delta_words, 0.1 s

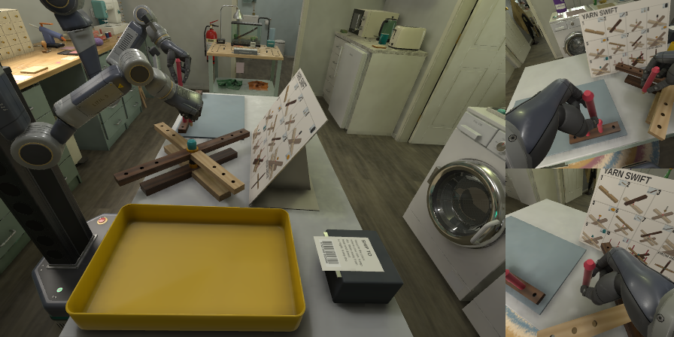R -178 346 752, -10 88 47, 98 2 17, 4, tips 16 32 124, 16 58 126, 7 45 63, -10 43 56, -22 42 51. L -248 287 933, 5 89 -46, -99 0 -12, 4, tips 15 -33 124, 16 -58 125, 7 -45 63, -10 -43 56, -22 -42 51. Base. Camera 1276, 4 58 81, 100 -6 0

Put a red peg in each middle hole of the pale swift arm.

R right 25 up 4 near 47 cw 3 close 4t502514496i502486495m500500500r500500500l500500500 L left 1 up 3 near 52 cw 2 close 4t501488497i502511496m500500500r500500500l500500500 B500500500
